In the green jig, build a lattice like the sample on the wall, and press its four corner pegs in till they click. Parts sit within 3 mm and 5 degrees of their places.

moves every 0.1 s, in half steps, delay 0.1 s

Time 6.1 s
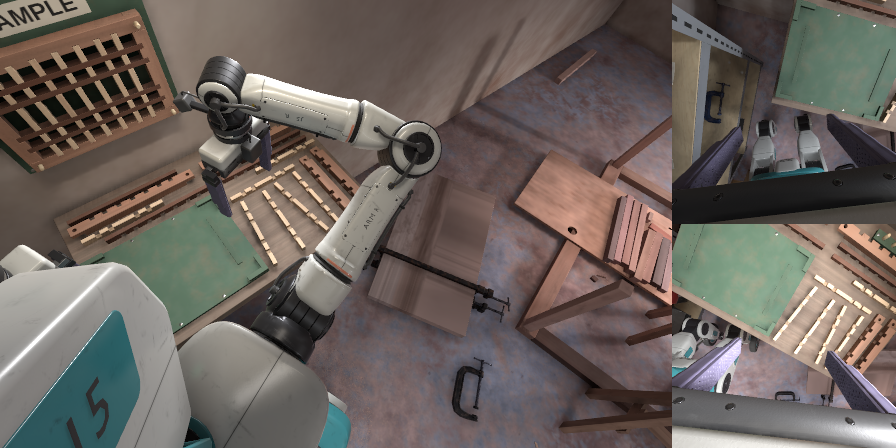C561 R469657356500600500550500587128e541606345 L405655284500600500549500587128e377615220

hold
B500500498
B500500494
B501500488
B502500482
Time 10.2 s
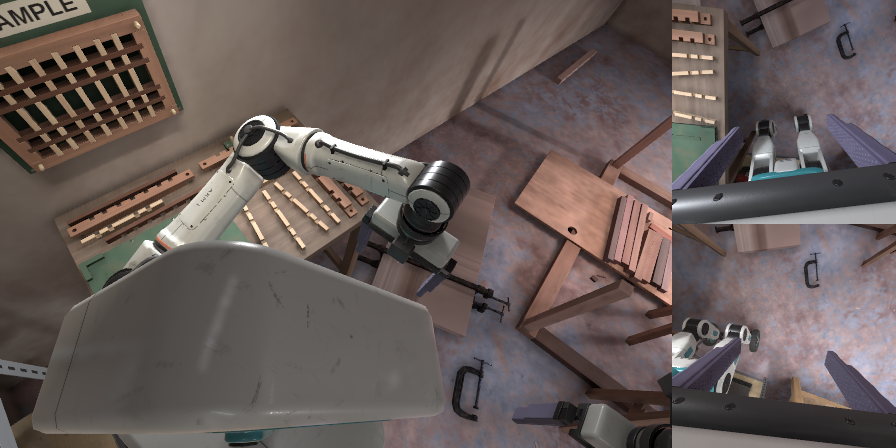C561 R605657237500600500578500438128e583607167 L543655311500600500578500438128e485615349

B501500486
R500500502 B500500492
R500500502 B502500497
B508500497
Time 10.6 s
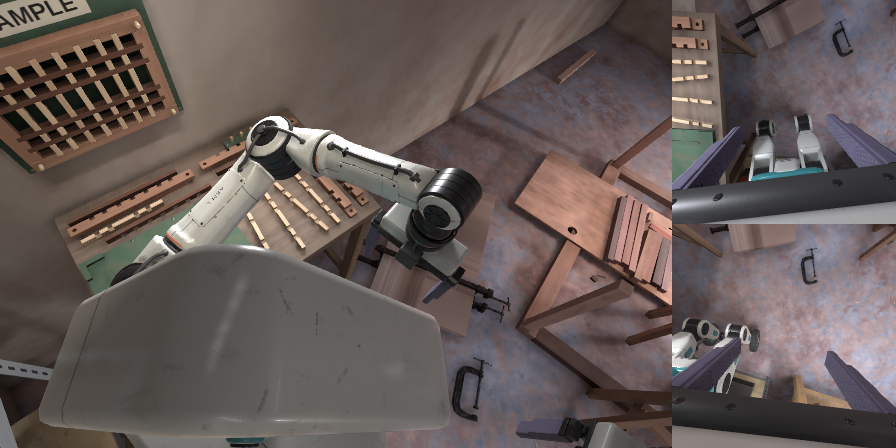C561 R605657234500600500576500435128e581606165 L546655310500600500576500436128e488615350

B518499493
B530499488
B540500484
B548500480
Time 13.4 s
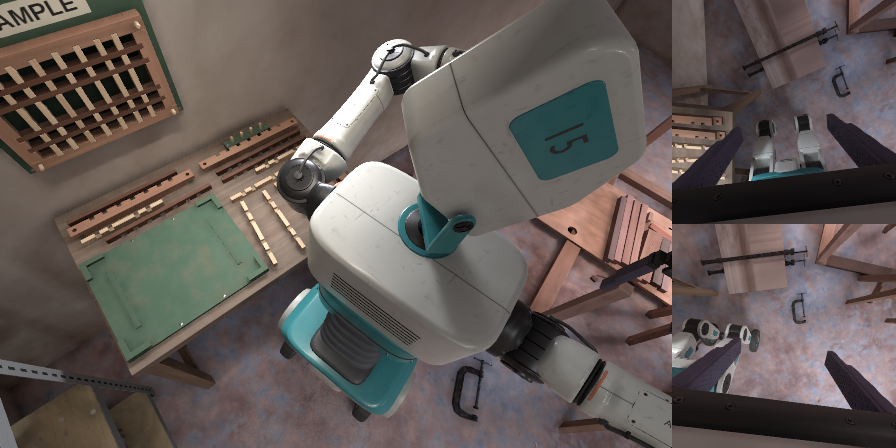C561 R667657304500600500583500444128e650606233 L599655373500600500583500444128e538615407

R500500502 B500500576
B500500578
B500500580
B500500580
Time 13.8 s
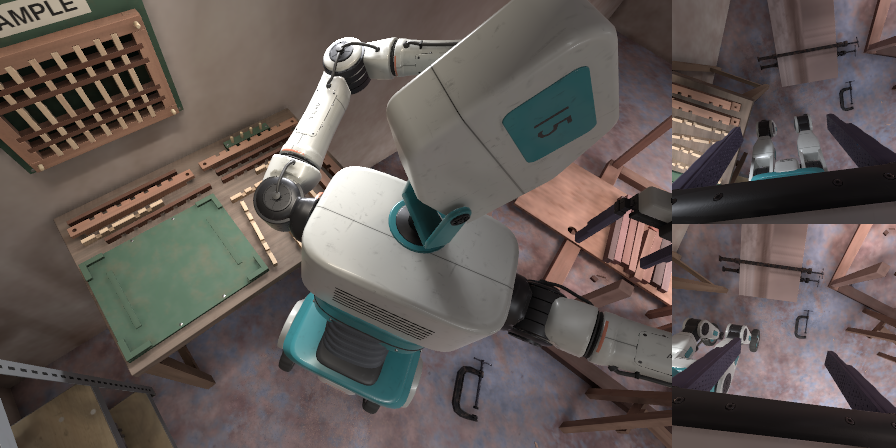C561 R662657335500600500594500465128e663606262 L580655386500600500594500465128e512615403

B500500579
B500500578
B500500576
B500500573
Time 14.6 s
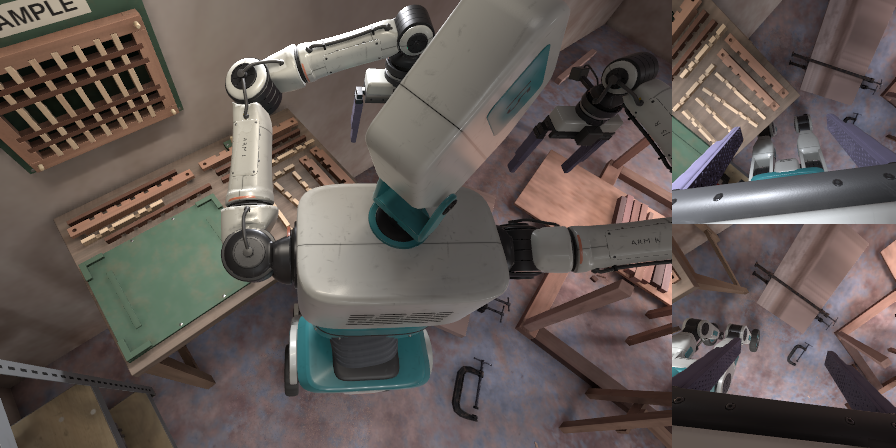C561 R636657385500600500600500509128e668606319 L540655395500600500600500509128e471615382

R502500498 B500500545
B500500538
B500500531
L502500500 B500500523
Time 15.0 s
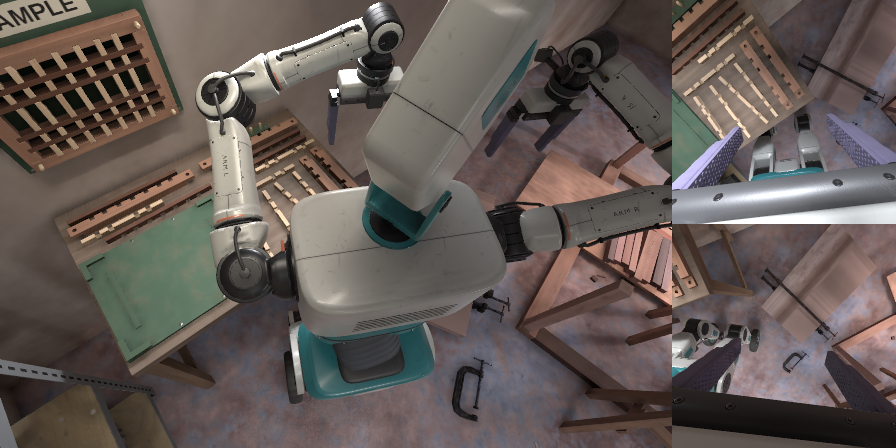C561 R625657396500600500598500522128e665606335 L528655394500600500598500522128e462615373

B500500514
R502500498 L502500500
hold
hold
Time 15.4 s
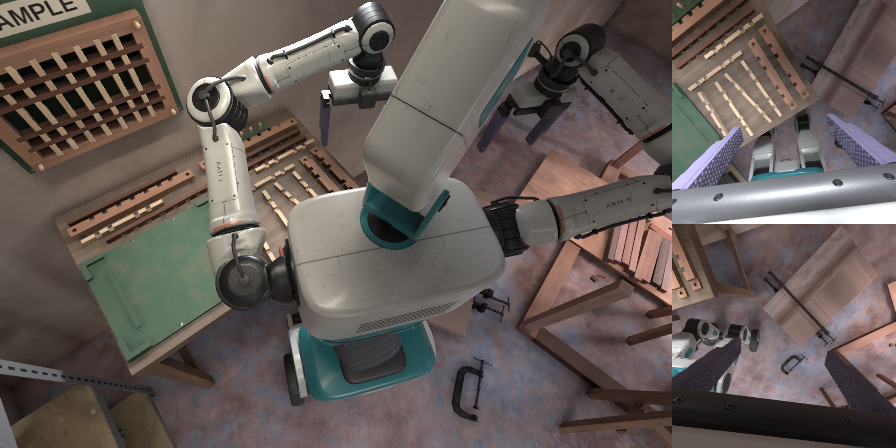C561 R623657398500600500597500524128e664607338 L526655394500600500597500524128e460615371

hold
hold
R492520475 L495524508500496500460e488494495
R484544451 L491550515500490500460e479488490
R479556438 L486572521500486500460e476502494
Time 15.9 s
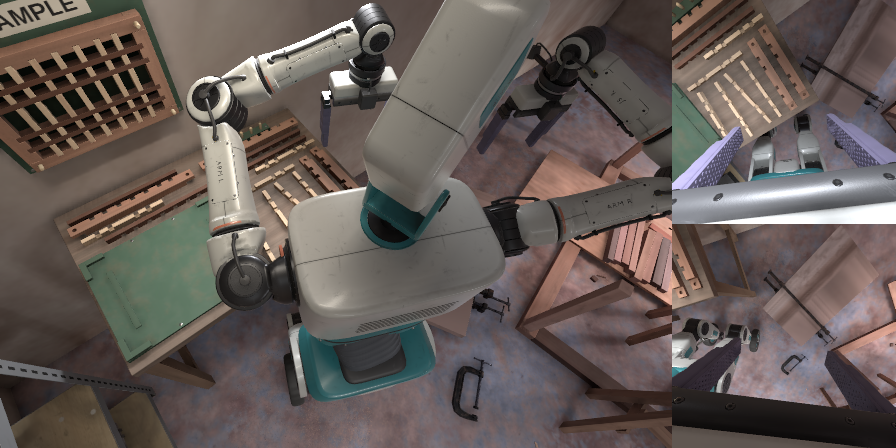C561 R621661394500600500597500524128e667611335 L526659395500600500596500526128e458614370

R475558434 L484588527500482500500e476528502
R479552440 L482598531500480498460e479546508
R484540453 L482598531500482498460e483548509
R490522473 L482598531502482500460
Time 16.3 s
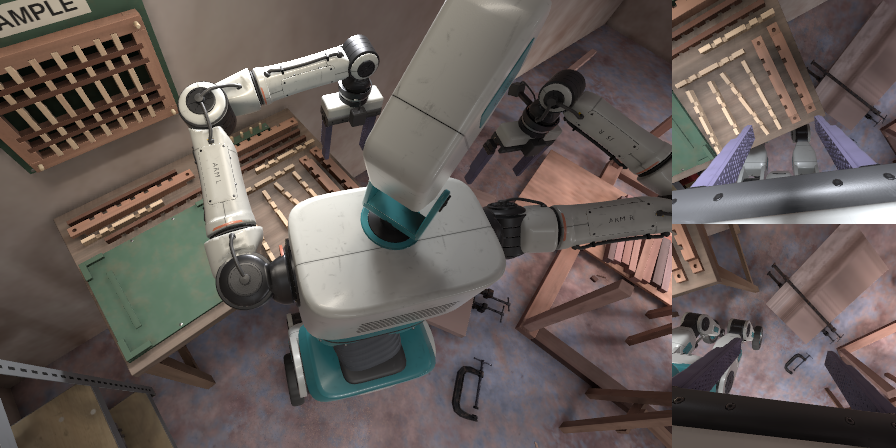C561 R617673381500600501597500524128e668614326 L522679401500600499592500539074e454622371

L482598531502480500476
L482598531500480500500
R500500500 L484598529500480500500
L486598523502482500500
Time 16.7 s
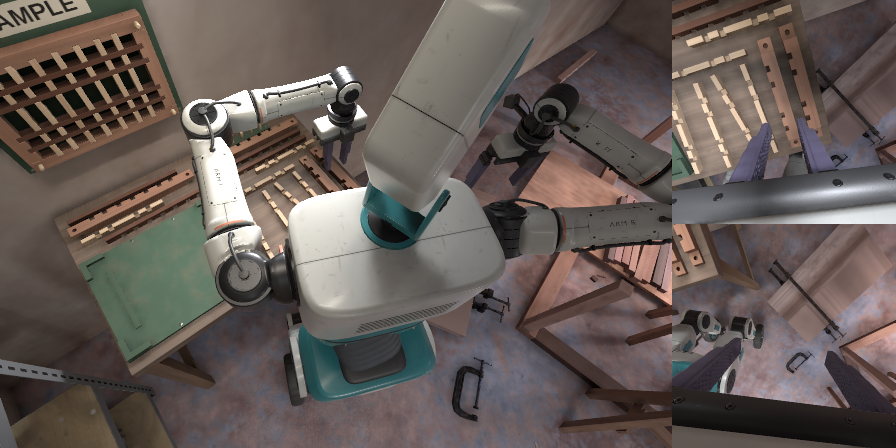C561 R616674379500600500597500524128e668614325 L518701408500600499585501553040e452634372

L488592519502484498500
L493574511502488498500
L498552504502494500500
L502524500
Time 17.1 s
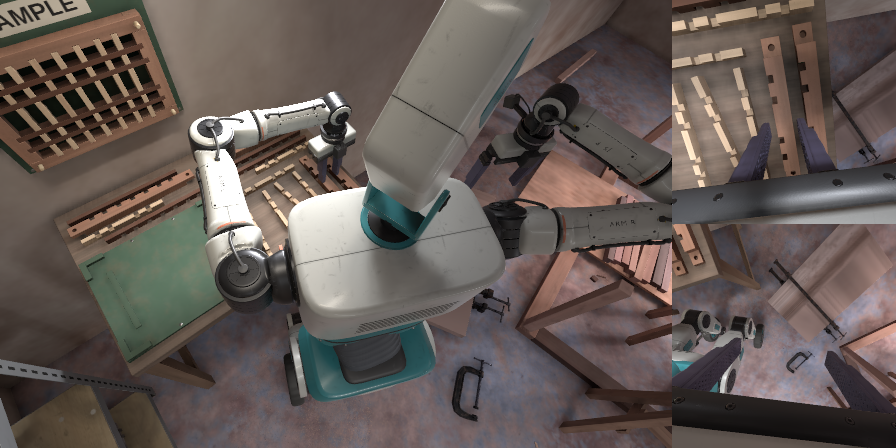C561 R616674379500600500597500524128e668614325 L516720411500600500579500562040e452643373

L500506500
L500500500
hold
L500502500
L498508500
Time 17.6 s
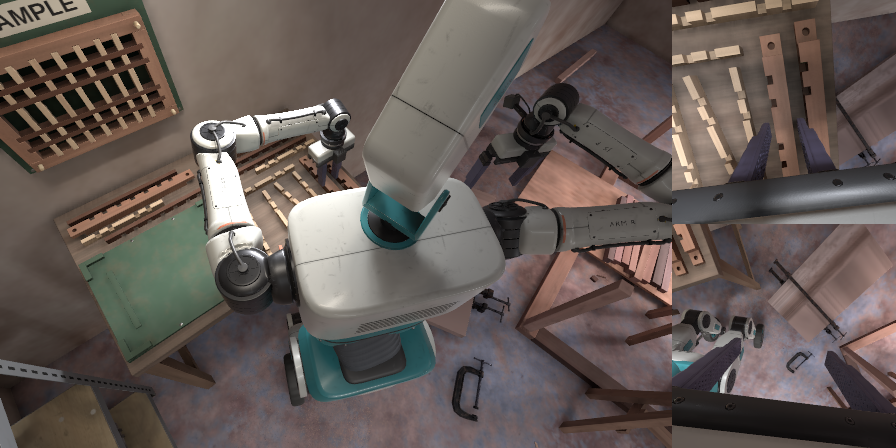C561 R616674379500600500597500524128e668614325 L516721412500600500579500562040e452644373

L498518500
L500532500
L500538500
L500524500
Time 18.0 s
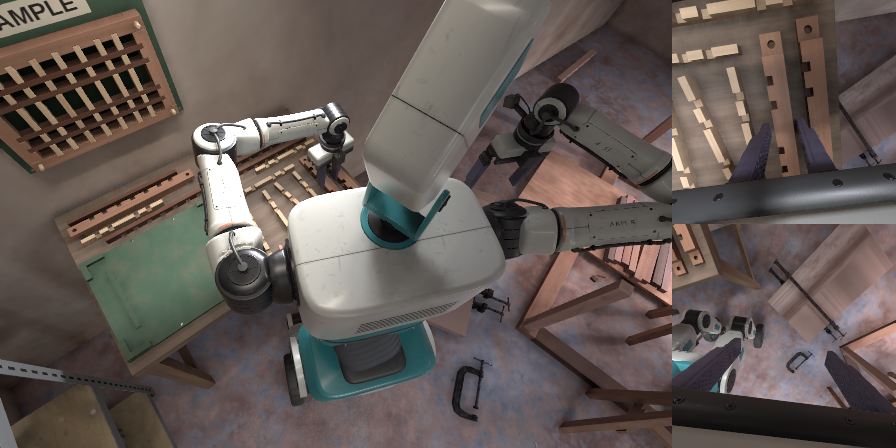C561 R616674379500600500597500524128e668614325 L516727411500600500579500562040e453647373

L500508500
hold
L500500500500500500460
hold
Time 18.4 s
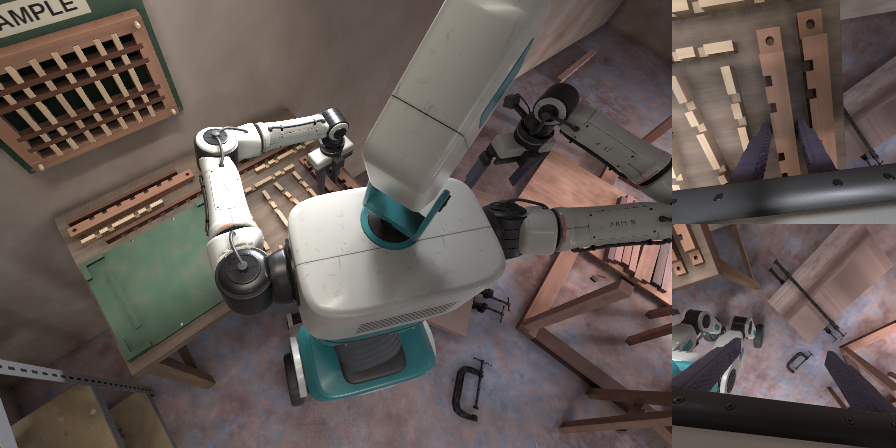C561 R616674379500600500597500524128e668614325 L516729411500600500579500562040e453648373

hold
hold
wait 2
L500496500
L500476500
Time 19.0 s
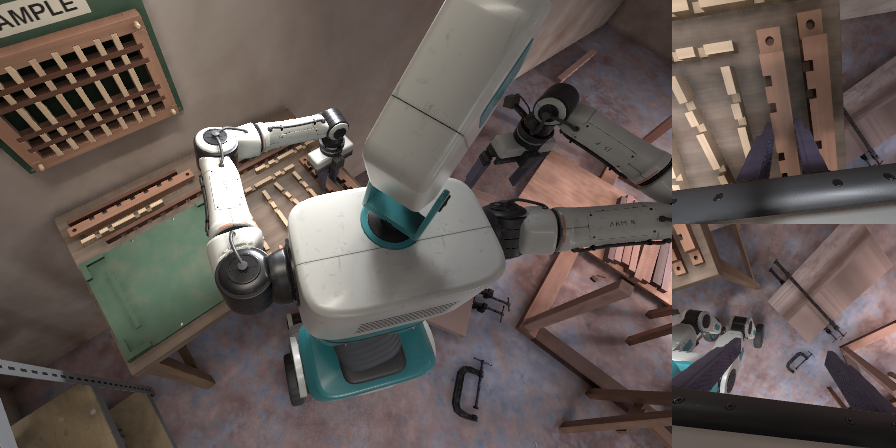C561 R616674379500600500597500524128e668614325 L516729412500600500579500562029e453648373

L498454498
L479442486
L458440471
L439456457e434472471
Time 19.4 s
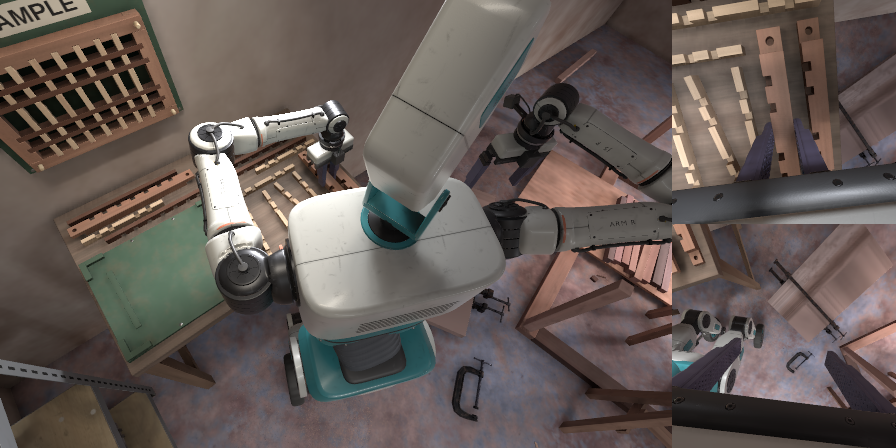C561 R616674379500600500597500524128e668614325 L512719409500600501579500562029e446642370

L426480446e425482458
L420494444e420492450
L418498441e422494442
L418500441e429494438
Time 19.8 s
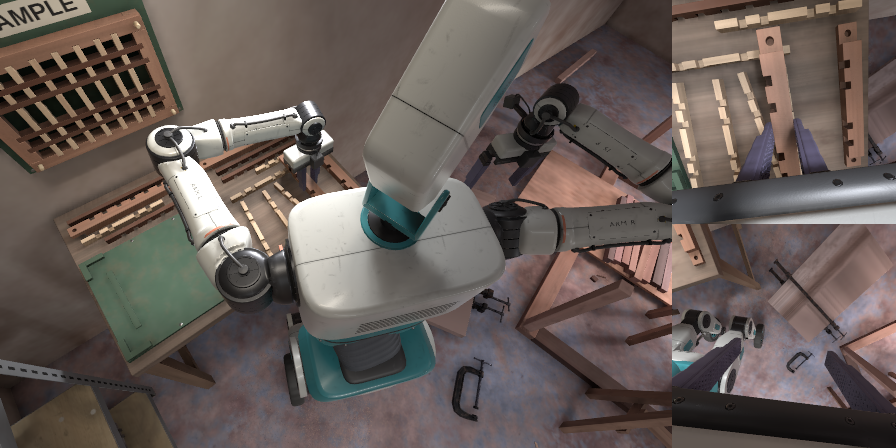C561 R616674379500600500597500524128e668614325 L496714398501600501579499562029e428639359

L418502443
L418500443
L418500441
L418500441
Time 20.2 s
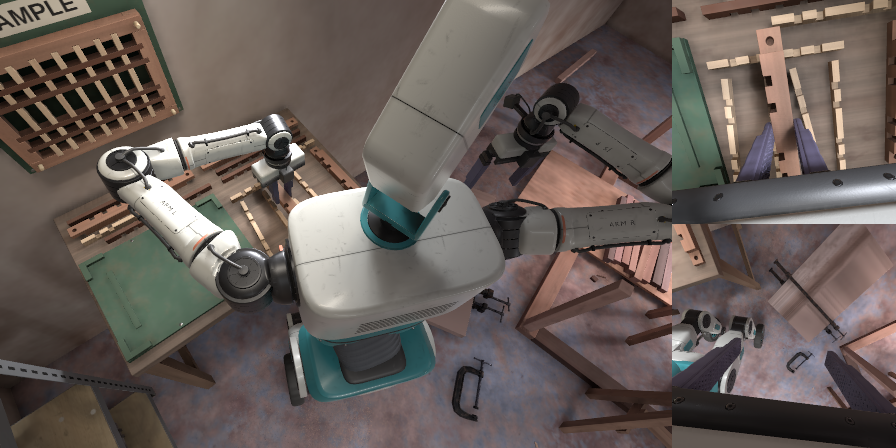C561 R616674379500600500597500524128e668614325 L478714385501600501579499562029e413639342

L418502443
L418502443498500502500
L420504444e468496401
L424514446
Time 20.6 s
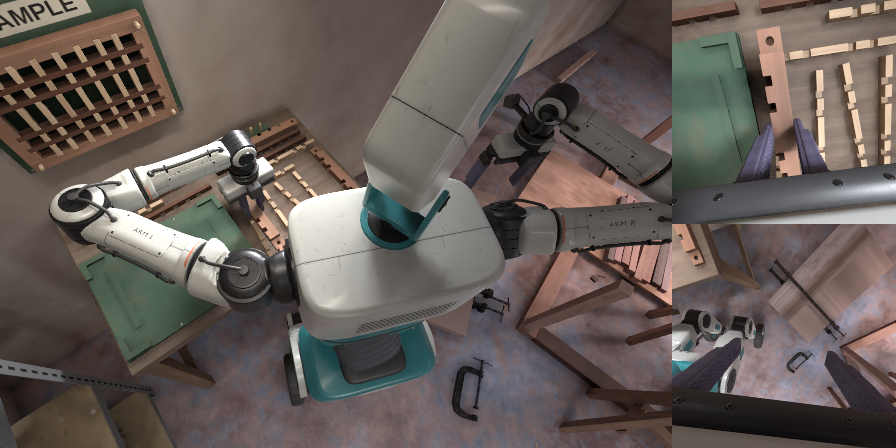C561 R616674379500600500597500524128e668614325 L459715372500600500579499562029e403640319

L434524453
L456532468
L479534486
L492522495
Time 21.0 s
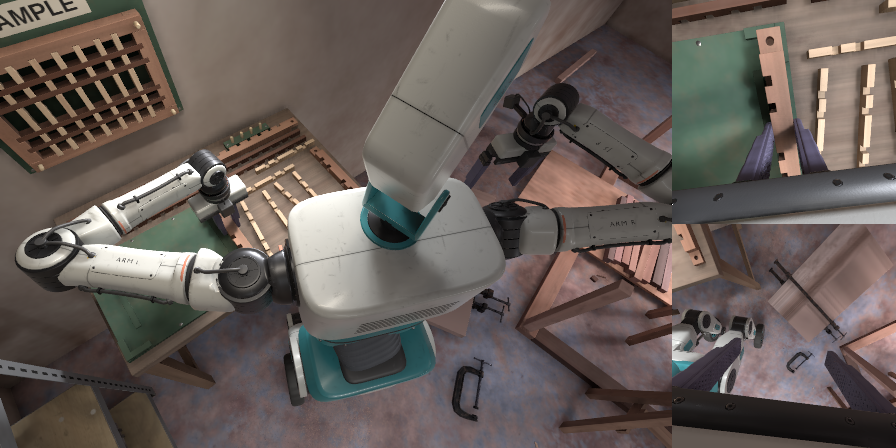C561 R616674379500600500597500524128e668614325 L447720364500600500579500562029e401642306

hold
hold
hold
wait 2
L502498502
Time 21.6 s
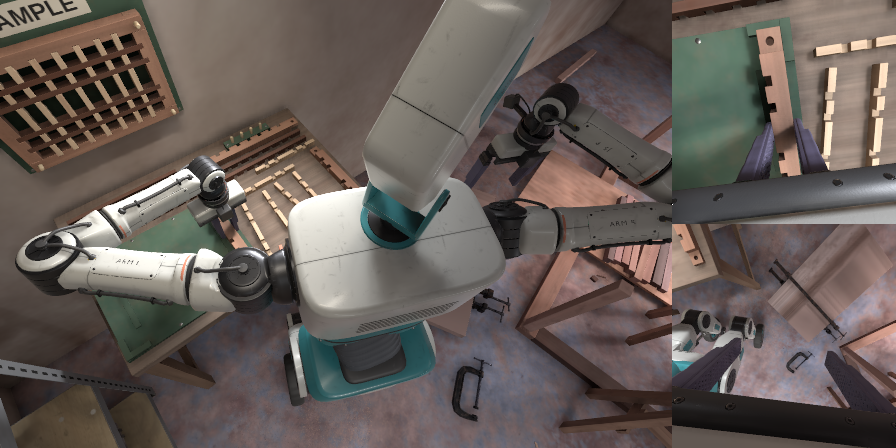C561 R616674379500600500597500524128e668614325 L447722363500600500579500562029e401642306

hold
hold
hold
L500504500
L498508498
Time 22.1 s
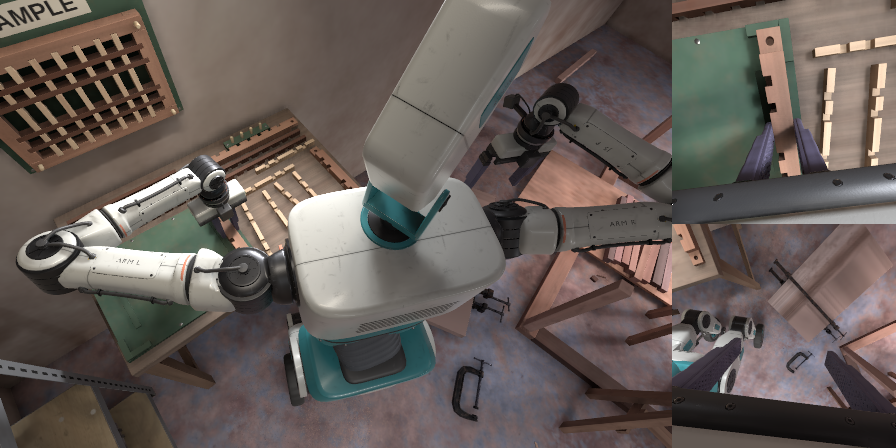C561 R616674379500600500597500524128e668614325 L447723364500600500579500562029e401642306

L500512498
L500514498
L500514500
L500514500
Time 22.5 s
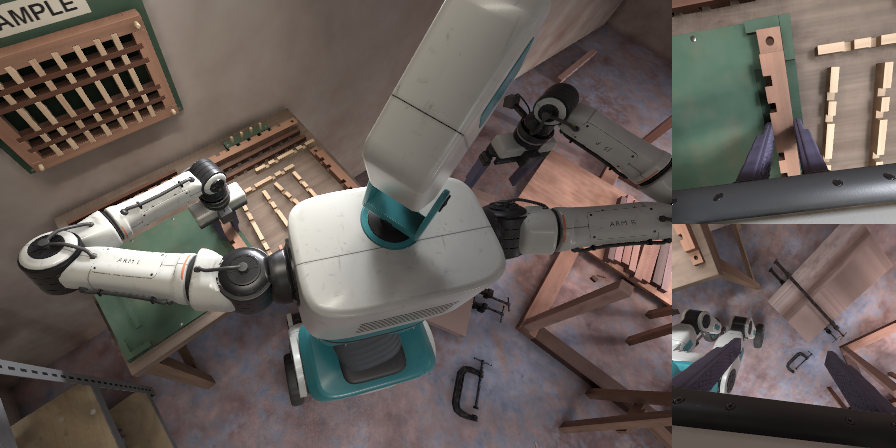C561 R616674379500600500597500524128e668614325 L447726363500600500579500562029e401643306

L500510500
L500504500
hold
hold
L500504500500500500510
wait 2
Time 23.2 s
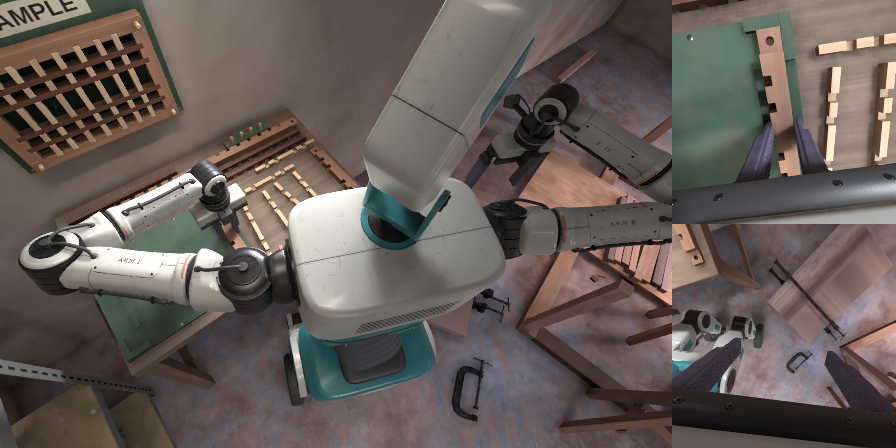C561 R616674379500600500597500524128e668614325 L447726363500600500579500562029e401643306

hold
hold
hold
L500488500
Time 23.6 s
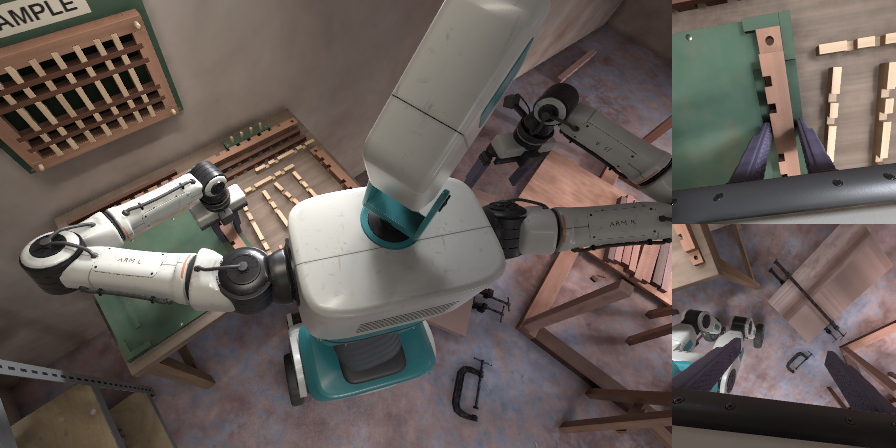C561 R616674379500600500597500524128e668614325 L447727364500600500579500562039e401643306

L500466500
L506456504500508500500
L515464511500520500500
L523476518500530500500
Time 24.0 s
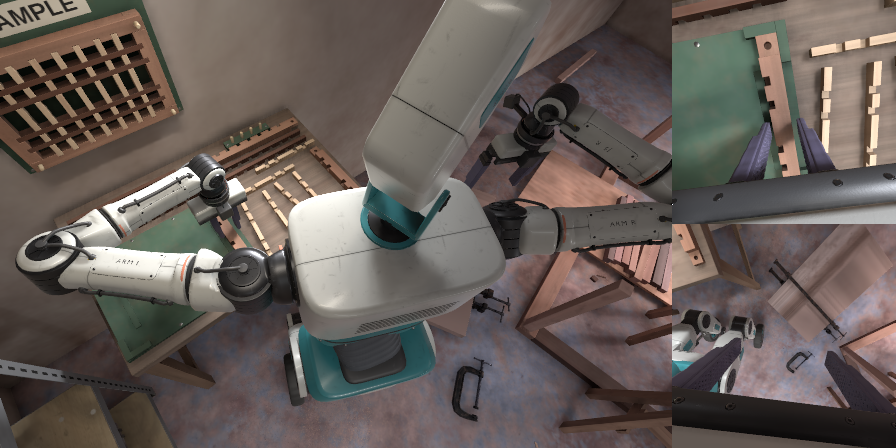C561 R616674379500600500597500524128e668614325 L449719365500600500583500556039e401641307

L528484522500536500500
L530490522498536500500e506492547
L530494522498536500500e506492547
L532498525500536500500e513494543
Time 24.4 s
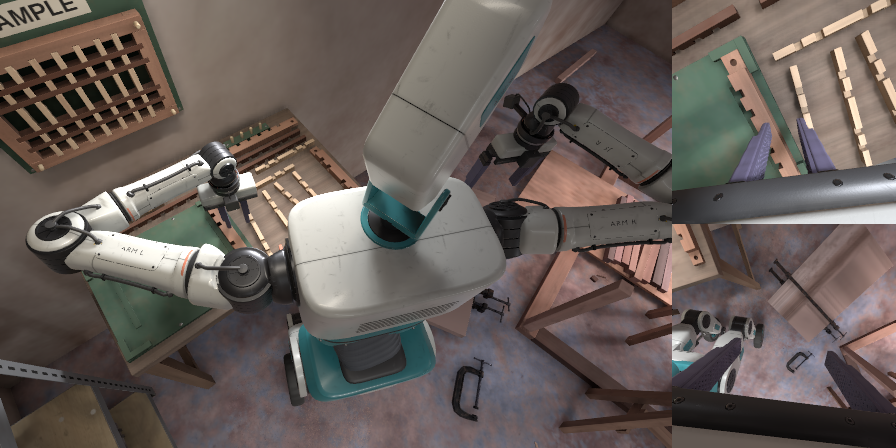C561 R616674379500600500597500524128e668614325 L455717370500600499595500531039e402640317

L532498525502536500500
L530498524500536500500
L530500524500536500500
L532500525500534500500
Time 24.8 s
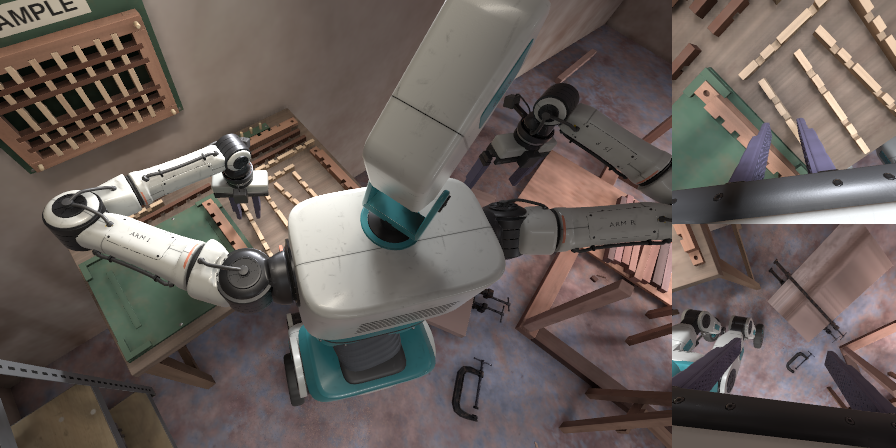C561 R616674379500600500597500524128e668614325 L462716375500600499600500503039e405640327

L532500523500536500500
L532500523500536498500
L532500523500536498500
L530500524502536500500
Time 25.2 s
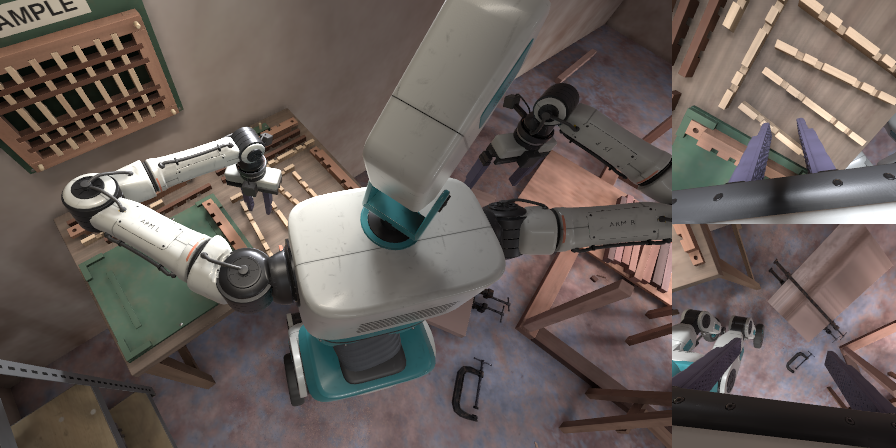C561 R616674379500600500597500524128e668614325 L469716380500600499597500475039e409640336

L530500524502534500500e523494538
L530500524500534500500e521492536
L532500525500536500500
L532500525500536500500
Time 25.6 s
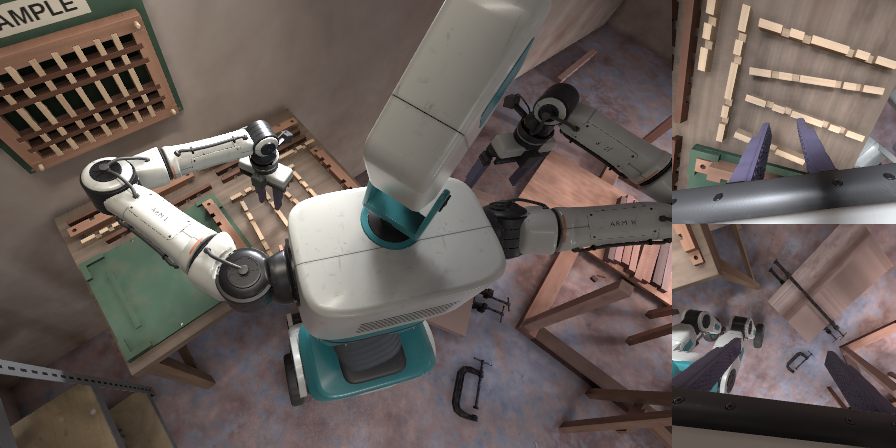C561 R616674379500600500597500524128e668614325 L476716386500600499586500450039e415639344

L532500525500536500500
L530500522500536498500
L530500522502536498500
L532500525502536500500
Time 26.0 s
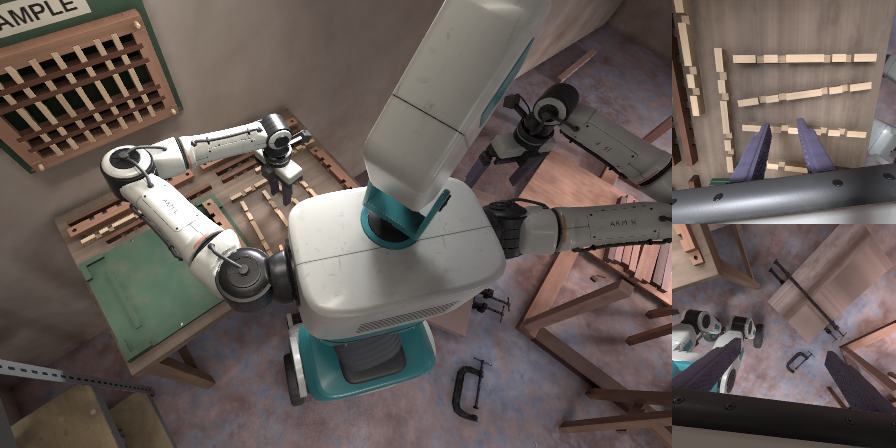C561 R616674379500600500597500524128e668614325 L483716391500600499569499427039e420640351

L532500525500534500500
L532500525500534500500
L530500524502536500500
L530500524502536500500e528494524
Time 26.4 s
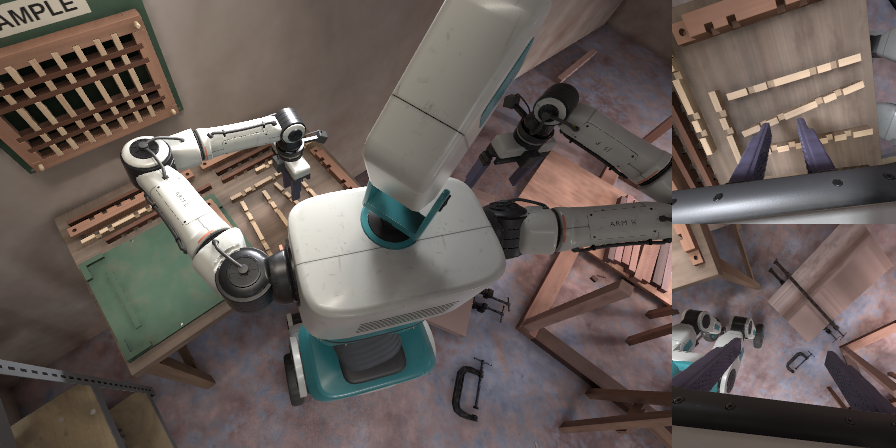C561 R616674379500600500597500524128e668614325 L490716396500600499546500411039e427640358

L530500524500536500500
L530500524500536500500
L532500523500534500500
L532500523500534500500
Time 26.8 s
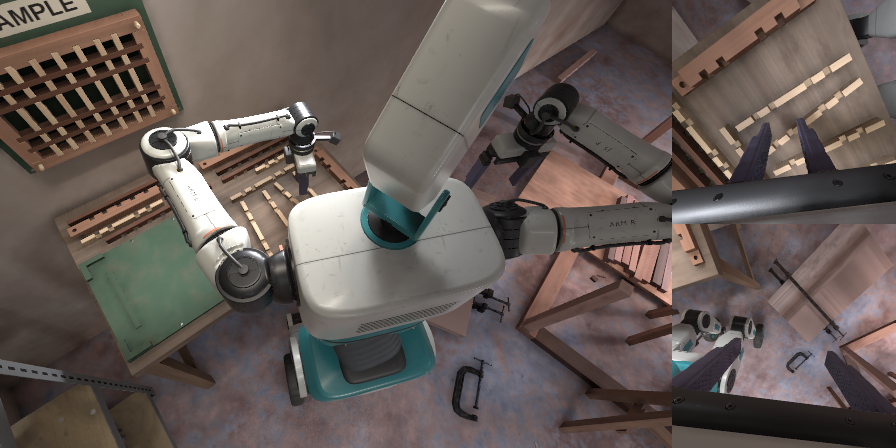C561 R616674379500600500597500524128e668614325 L497716402499600499520499402039e434640364

L530500524502536498500
L530500524502536498500
L532500525500536500500
L532500525500536500500
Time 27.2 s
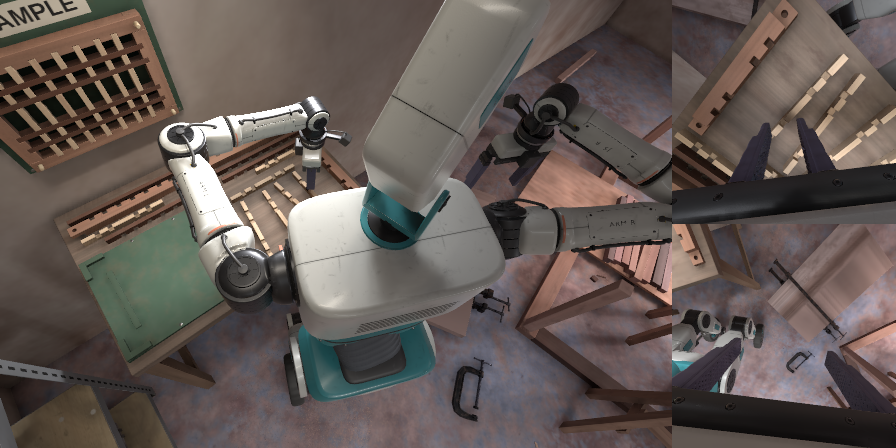C561 R616674379500600500597500524128e668614325 L504716407499600499492499400039e442641368

L532500523502536500500
L530500522502536500500
L530500524500536500500e533496515
L532500525500534500500
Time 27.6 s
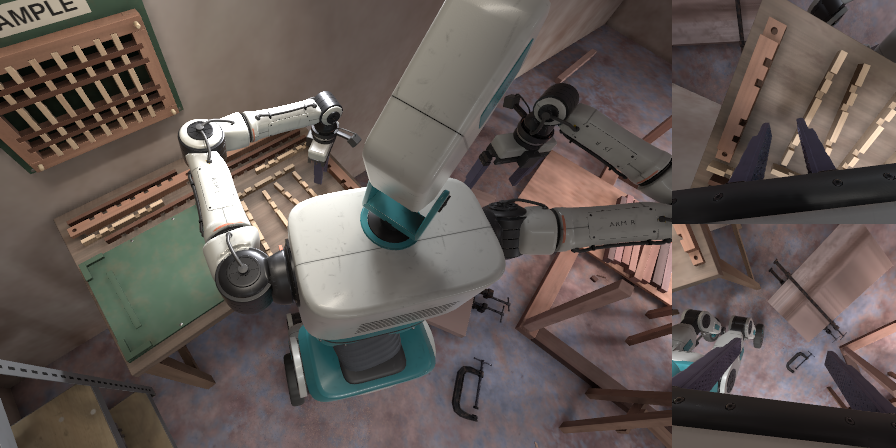C561 R616674379500600500597500524128e668614325 L511716412499600499464499407039e450641372

L532500525502534500500
L530502524502536498500
L530502524500536498500
L530504524500536500500
